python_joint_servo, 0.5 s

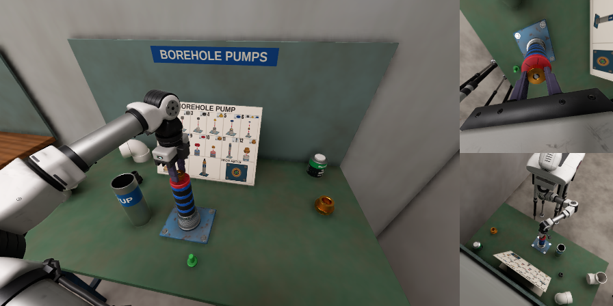R joints -83 106 76 106 71 99 -105, 649 205 269, 1 0 -100, 98 -21 0, 32. Torso joints 687. Base. Head 5 36. Camera 257 8 647, 81 7 -59, 9 -100 0
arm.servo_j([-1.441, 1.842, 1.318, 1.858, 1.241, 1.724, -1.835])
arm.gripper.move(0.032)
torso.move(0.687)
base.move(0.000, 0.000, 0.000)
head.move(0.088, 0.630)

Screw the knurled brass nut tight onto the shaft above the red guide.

arm.servo_j([-1.437, 1.824, 1.303, 1.861, 1.256, 1.743, -0.728])
arm.gripper.move(0.023)
